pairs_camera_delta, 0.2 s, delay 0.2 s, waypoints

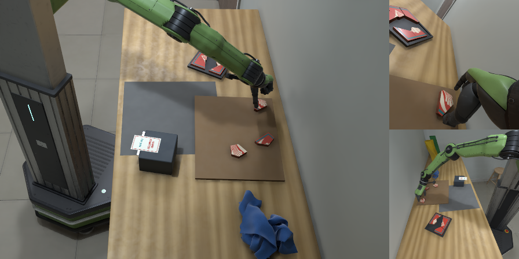R 247 -118 1649, 14 72 67, 48 -65 59, 43, tips 15 7 125, 15 86 125, 6 44 74, -10 40 66. Base. Camera 1231, 6 -64 -77

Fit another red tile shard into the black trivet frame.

position x=-2 y=+11 z=+8 rotation rx=-1.6 ry=+2.0 rz=-1.8 grip=-1 thumb thumb_x=+0 thumb_y=+0 thumb_z=+0 index index_x=+0 index_y=+0 index_z=+0 middle middle_x=+0 middle_y=+0 middle_z=+0 ring ring_x=+0 ring_y=+0 ring_z=+0 | base forward=+0 left=+0 turn_left=+0.0
